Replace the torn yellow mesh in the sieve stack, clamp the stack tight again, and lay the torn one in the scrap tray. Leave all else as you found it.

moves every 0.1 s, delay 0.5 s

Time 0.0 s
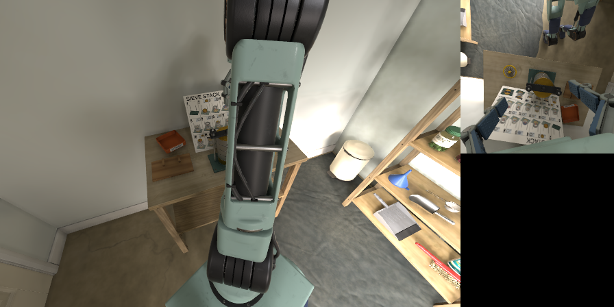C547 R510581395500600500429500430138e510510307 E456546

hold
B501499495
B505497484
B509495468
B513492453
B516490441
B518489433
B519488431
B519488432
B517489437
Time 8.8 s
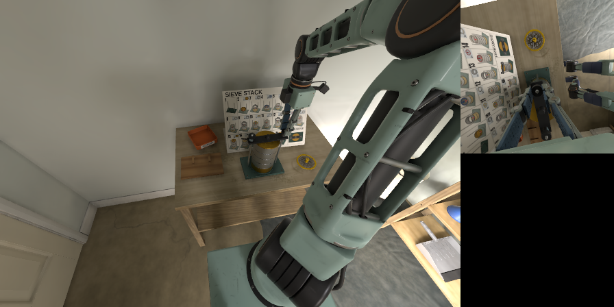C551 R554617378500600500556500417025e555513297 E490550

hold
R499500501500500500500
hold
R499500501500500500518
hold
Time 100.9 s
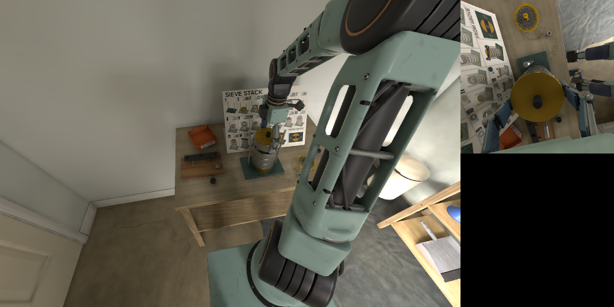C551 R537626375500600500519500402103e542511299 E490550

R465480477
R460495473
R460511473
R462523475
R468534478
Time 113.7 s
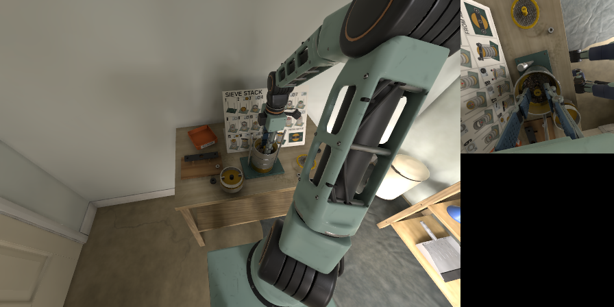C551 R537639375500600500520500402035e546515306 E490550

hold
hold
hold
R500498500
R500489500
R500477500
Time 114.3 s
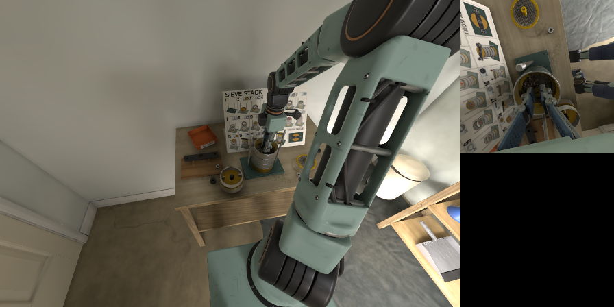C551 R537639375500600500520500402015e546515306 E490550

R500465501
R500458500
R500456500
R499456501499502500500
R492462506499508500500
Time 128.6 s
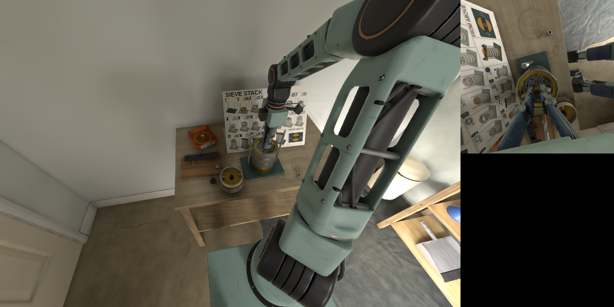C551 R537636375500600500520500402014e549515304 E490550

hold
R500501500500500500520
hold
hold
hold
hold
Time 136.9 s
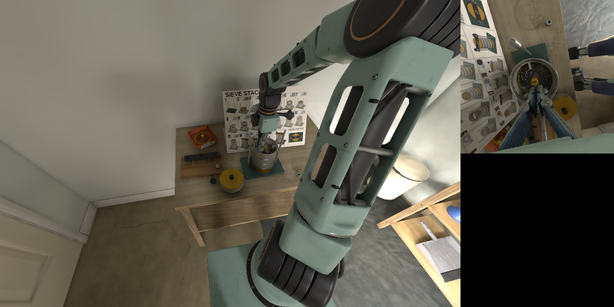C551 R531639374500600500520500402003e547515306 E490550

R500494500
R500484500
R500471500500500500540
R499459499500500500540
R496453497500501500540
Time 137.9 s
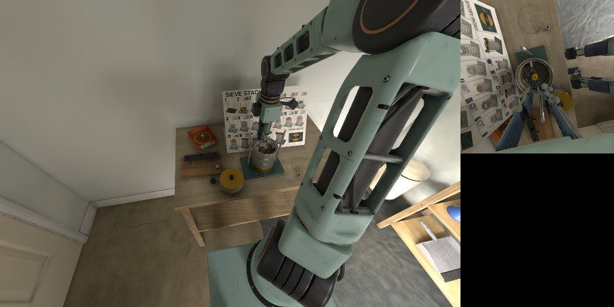C551 R530622373500600501519501402037e544510296 E490550

R468524476499500500532
R471534477
R474540480
R477544483
R481546486
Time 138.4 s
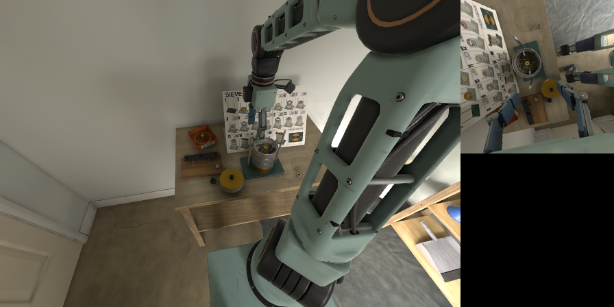C551 R518610363500600500519500402108e535505285 E490550

R485546488
R489548491
R493548494
R496542496
R498531498
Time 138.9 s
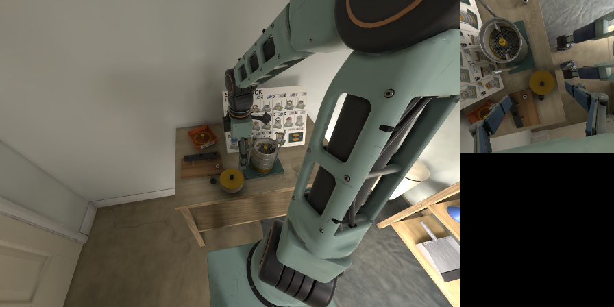C551 R505632353500600500519500402126e534507292 E490550

R499518500
R500507500
hold
hold
hold
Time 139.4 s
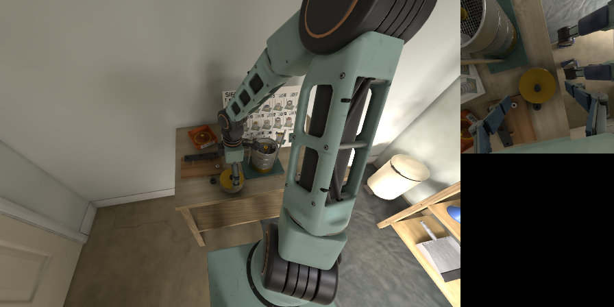C551 R501656350500600499519499402126e533515309 E490550

R500508500
R500517500
R500522500
R500522500
R500519500e497511515
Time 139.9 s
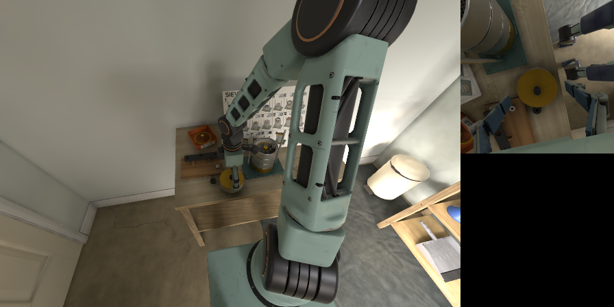C551 R501658350500600500519500402126e533516310 E490550

R499515500
R500508500
hold
hold
R500500500500500500468
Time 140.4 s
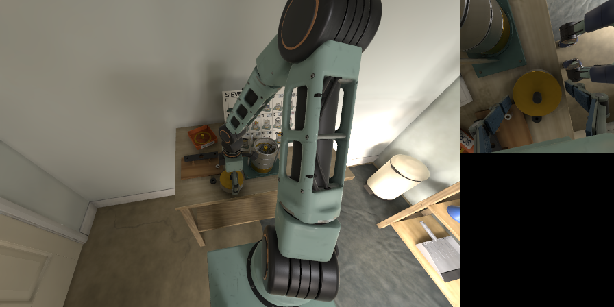C551 R501668350500600500519500402126e530521318 E490550

hold
hold
hold
hold
hold
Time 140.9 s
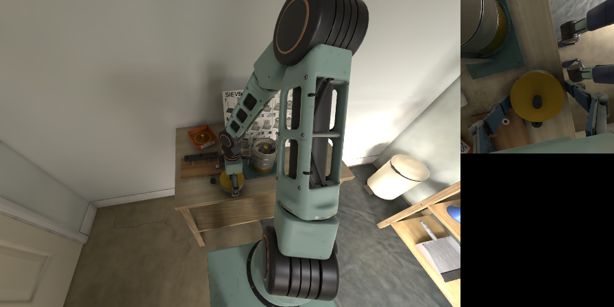C551 R501670350500600500519500402125e530523320 E490550

hold
hold
R500490500
R500478500
R501465501
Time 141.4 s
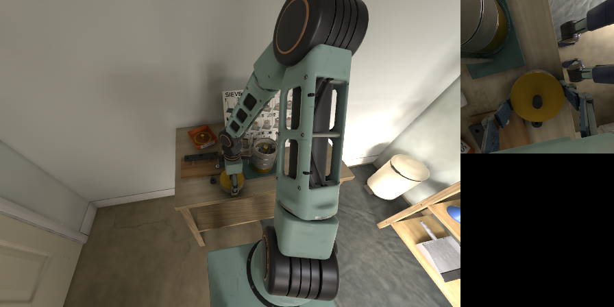C551 R501670350500600500519500402103e530523320 E490550

R501455501
R502449502
R504448503
R506449504
R508449505
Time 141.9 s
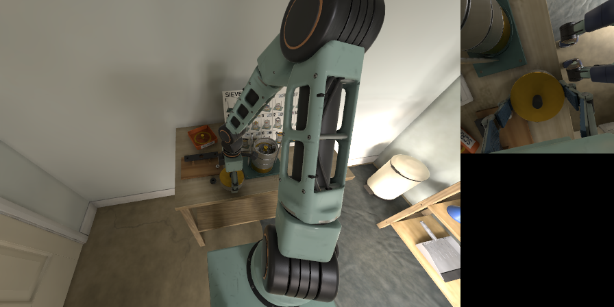C551 R501661350500600500519500402103e533518313 E490550

R510449508
R513451510
R517452512
R522456514
R528460519
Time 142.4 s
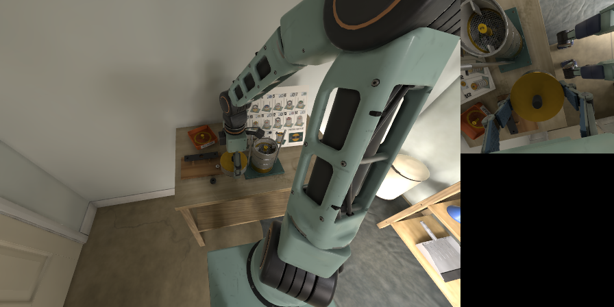C551 R504631352500600500519500402103e535507292 E490550

R532467522
R537477525
R540488526
R539504526
R535518524
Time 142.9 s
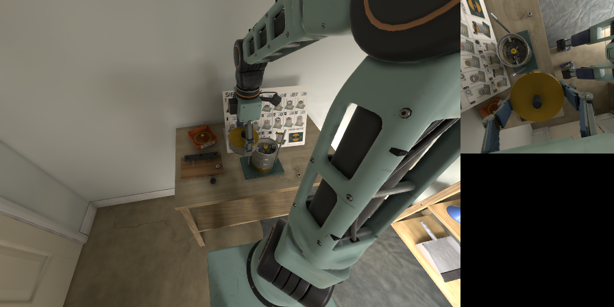C551 R514609359500600500519500402103e533504281 E490550

R524530517
R512535508
R503538502
R499537500
R499533499
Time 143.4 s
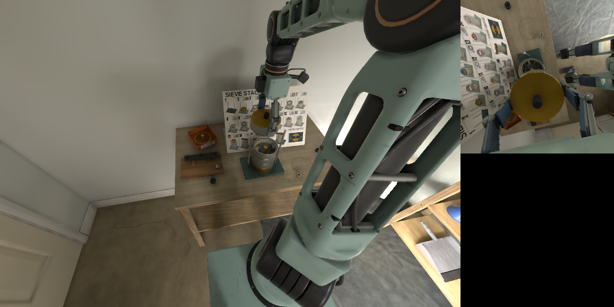C551 R535608373499600499519499402103e542507290 E490550

R499527499e509507511
R500518500
R500513499
R500510500
R500508500
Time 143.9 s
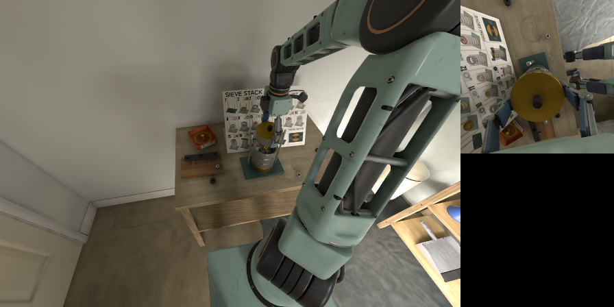C551 R537626375500600500519500402103e547512299 E490550

R500505500
hold
hold
hold
R500500500
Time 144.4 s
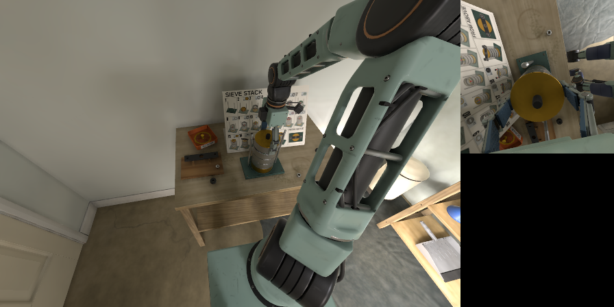C551 R537634375500600500519500402103e549514303 E490550

R500501500
hold
hold
R500501500500499500523
hold
R500501500500500500500
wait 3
R500494500
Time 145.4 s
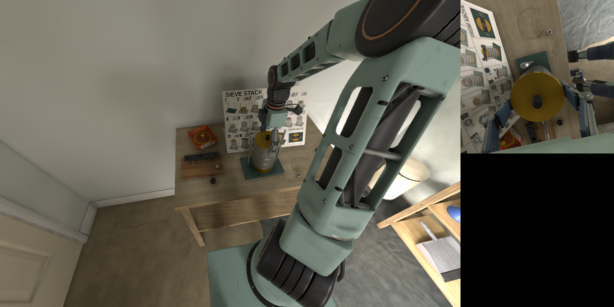C551 R537634375500600500520500402106e550515304 E490550

R500484500
R500472500
R500462500
R498458501500500500460
R494457501500500500460
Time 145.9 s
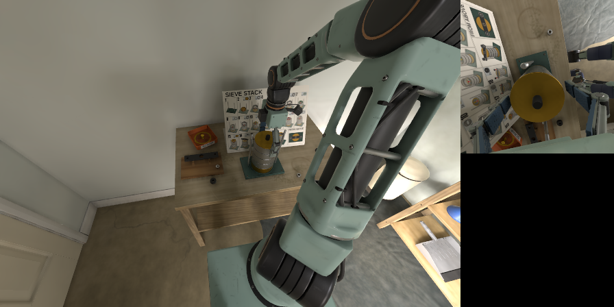C551 R537635375500600500519500402126e549514303 E490550

R485465502499500500460
R472477504499500500460
R460493506499500500460
R453506507500501500463
R452517507
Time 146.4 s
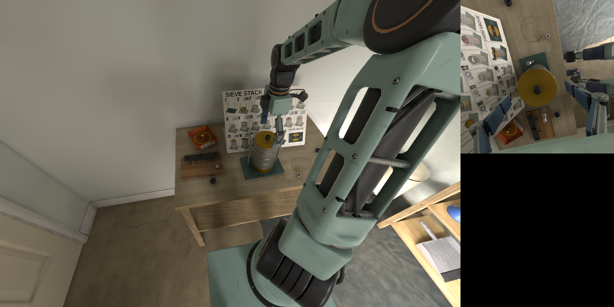C551 R536616375500600501519501402121e545509294 E490550

R453523507
R455525507
R455527506
R457529506
R457531506
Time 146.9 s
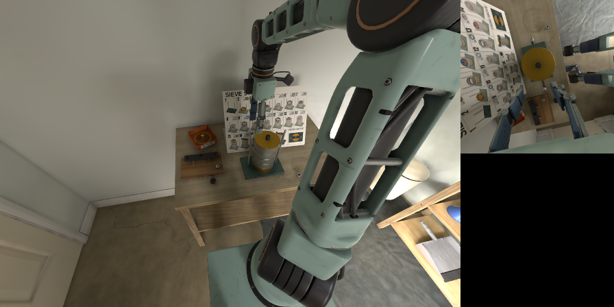C551 R517610377500600500519500402053e540511300 E490550

R459533506
R460534505
R461535505
R463536505
R465538505
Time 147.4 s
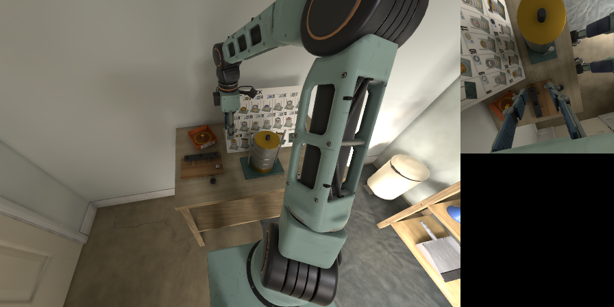C551 R493625380501600499518499402052e533518314 E490550

R469540504
R476536503
R487529502
R495517501e498511508
R499507500
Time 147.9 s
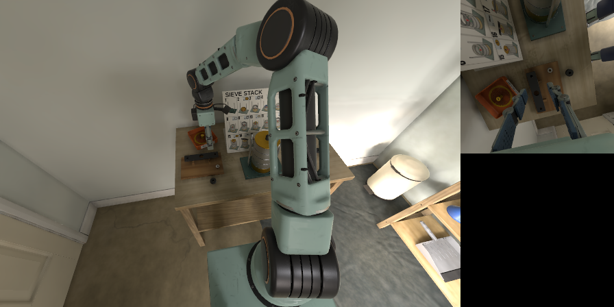C551 R472644383500600499518499402052e521531328 E490550

R500501500
hold
hold
R500507500
R500514500
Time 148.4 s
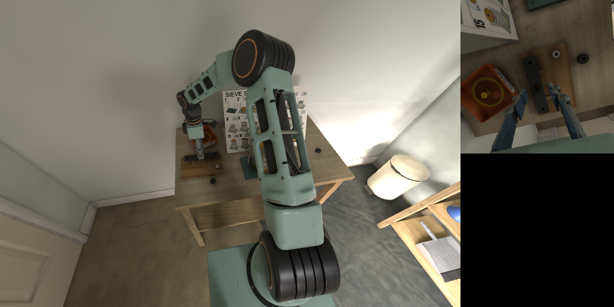C551 R463659384500600500518500402052e516539334 E490550

R500516500
R500511501
R500506500
hold
hold
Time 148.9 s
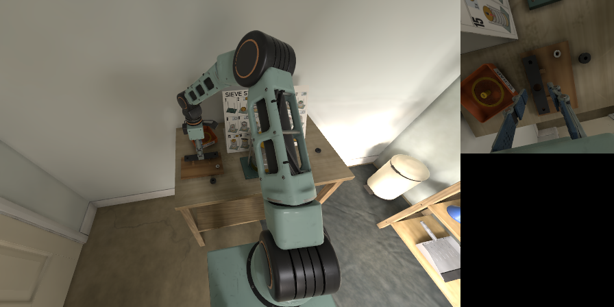C551 R463661384500600500518500402052e515541336 E490550

R500500500500500500472
hold
hold
hold
hold
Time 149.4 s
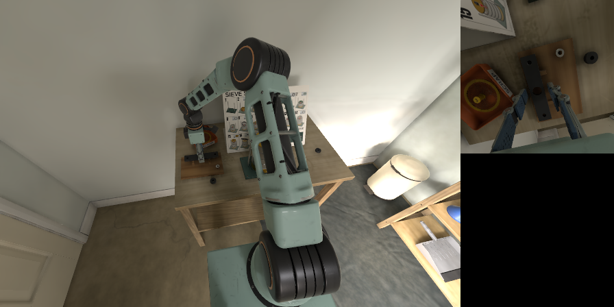C551 R463665384500600500518500402052e514542336 E490550

hold
hold
hold
R501489500
R502476500
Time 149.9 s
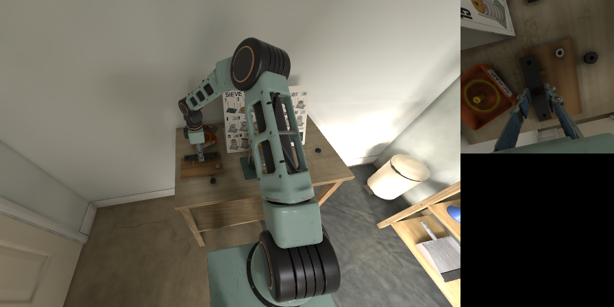C551 R463666384500600500518500402034e514542336 E490550

R506463499
R511454499
R519450497
R526453496
R532455496
R536458495
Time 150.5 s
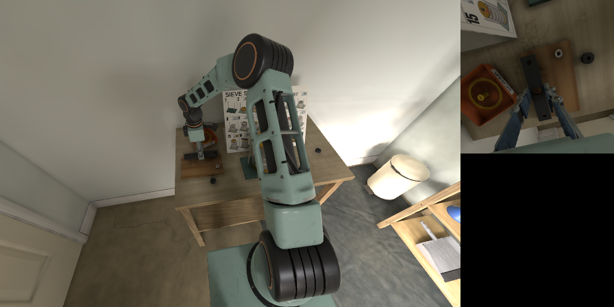C551 R464659384500600500518500402033e517537333 E490550

R540462494
R542465494
R545468494
R547470494
R548474493
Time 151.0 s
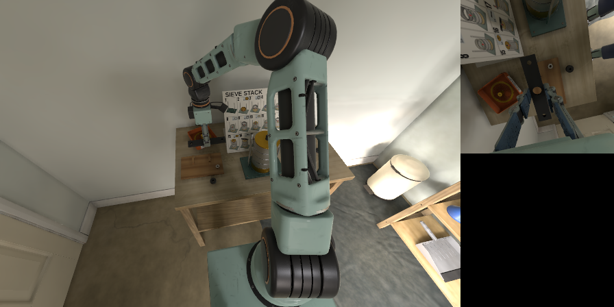C551 R477633383500600501518501402033e528522320 E490550

R548477494
R551480493
R552483493
R552489493
R549496493
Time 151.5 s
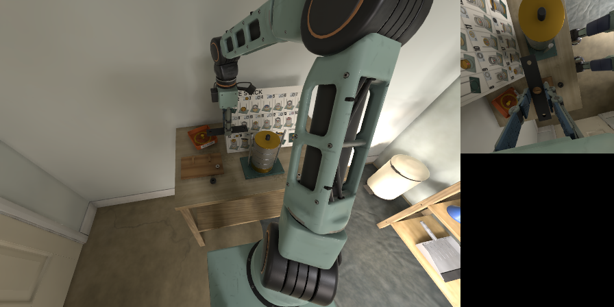C551 R501615379499600501519501402033e537512304 E490550

R537507495
R521515497
R509516499500499499500
R503514499e507503504
R500511500500500500500e506503505
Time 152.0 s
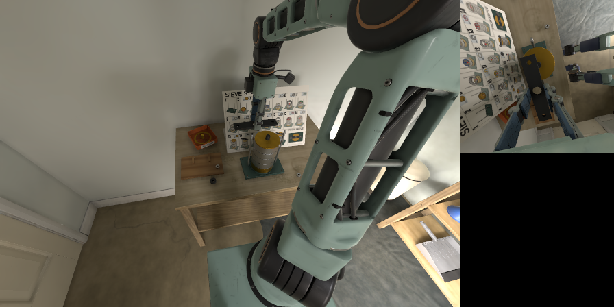C551 R528606376500600500519500402033e542508293 E490550

R499510501
R499506500
R500502499
hold
hold
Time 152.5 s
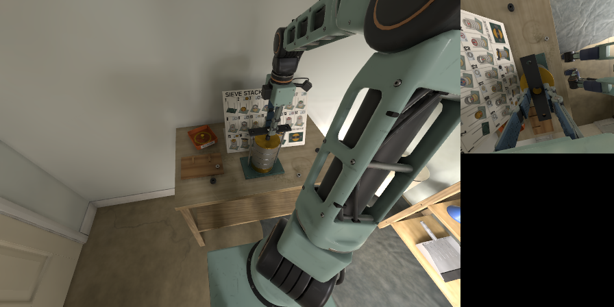C551 R537614375500600500519500402033e545509294 E490550

R500506500
R500511500
R500514501
R500514500
R500513500
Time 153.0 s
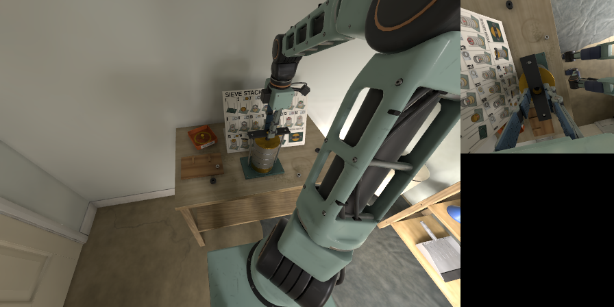C551 R537616375500600500519500402033e546510295 E490550

R500509500
R500504500
hold
hold
R500501500500500500518
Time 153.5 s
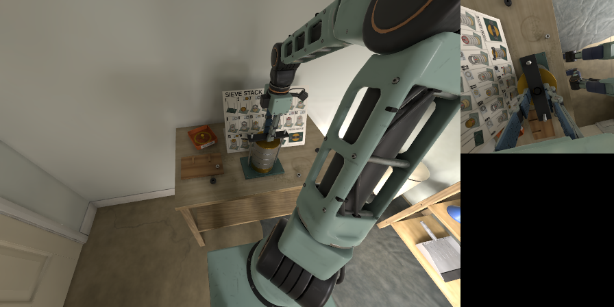C551 R537622375500600500519500402033e547511298 E490550

hold
hold
hold
hold
hold
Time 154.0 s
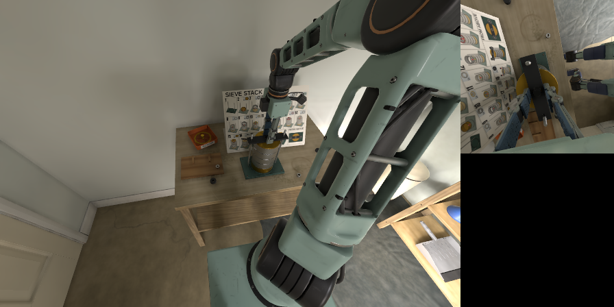C551 R537624375500600500519500402033e547511298 E490550

R500495500
R500485500
R503473499500499500483
R508464497500498500500
R518465494500497500500
R532474489499496500500
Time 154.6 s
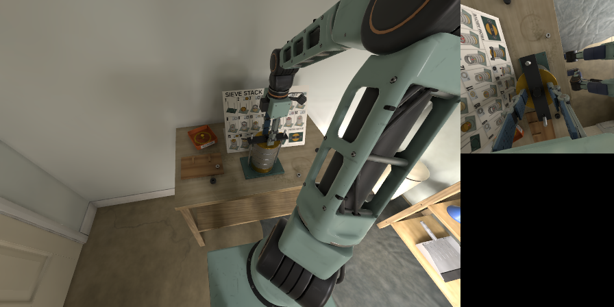C551 R537624375500600500519500402052e547511298 E490550

R542490486499496500500
R545504485499496500500
R544517485500496500500
R540528486500496500500
R535535488500496500500
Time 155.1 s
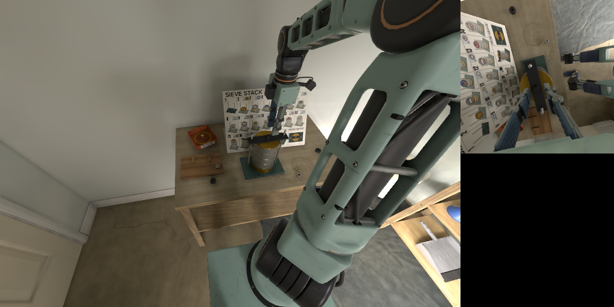C551 R543608373500600501523501403035e545507289 E490550

R529540490500496500500
R524543491500497499500
R520547493500497499500e525513513
R515548495500496499500
R512550496500496500500
